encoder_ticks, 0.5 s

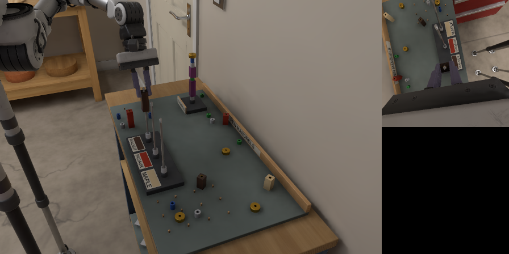R joints -73 101 81 140 66 63 23, 547 -92 207, 1 -44 -90, -100 -2 0, 19. Torso joints 664. Base. Camera 390 -927 685, 28 76 -58, 94 -34 0
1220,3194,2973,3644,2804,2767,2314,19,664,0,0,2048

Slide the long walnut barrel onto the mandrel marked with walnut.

1240,3152,3137,3656,2961,2693,2303,0,665,0,0,2048
